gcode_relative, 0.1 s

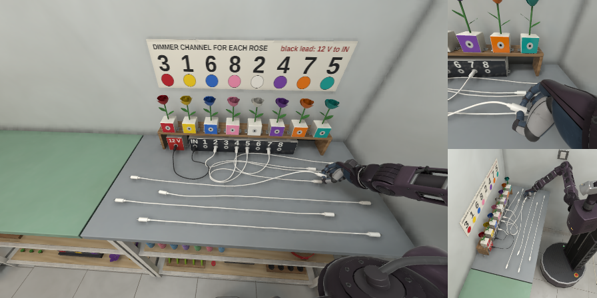R 336 -496 58, 38 44 -82, 64 -76 -12, 2, tips 15 28 89, 16 47 91, 6 38 53, -9 36 47, -18 35 43. Base. Camera 125 -36 543, 67 -29 -68, -39 -92 0

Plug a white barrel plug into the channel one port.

G91 G1 X2.6 Y-7.7 Z6.4 A0.8 B0.3 C-3.2 S0.0
M100 (thumb) 0.2 2.1 -1.0
M100 (index) 0.0 -2.0 -0.9
